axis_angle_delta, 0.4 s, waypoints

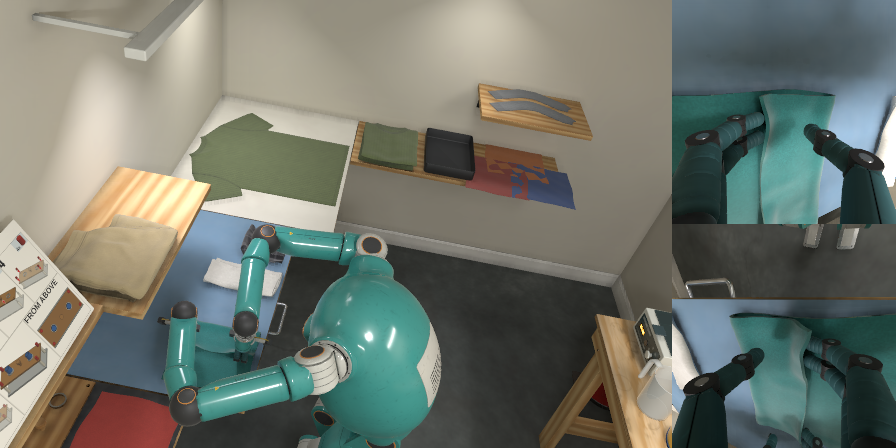R 356 71 841, 15 -34 -93, -19 91 -37, 43, tips 0 -31 145, 12 29 146, -12 30 147. L 535 109 841, 19 -34 -92, 17 -91 37, 43, tips 0 31 145, 12 -30 147, -12 -30 146. Base. Camera -113 1119 2351, 17 -75 -64, -94 -33 13

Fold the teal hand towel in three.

right position: -3.0 12.2 0.8; rotation: 0.97 0.25 -0.04 16.8; thumb: 0.0 0.0 0.0; index: 0.0 0.0 0.0; middle: 0.0 0.0 0.0
left position: -2.7 11.8 0.9; rotation: 0.98 0.21 0.01 17.4; gripper: 4.3; thumb: 0.0 0.0 0.0; index: 0.0 0.0 0.0; middle: 0.0 0.0 0.0
base: 0.0 0.0 0.0
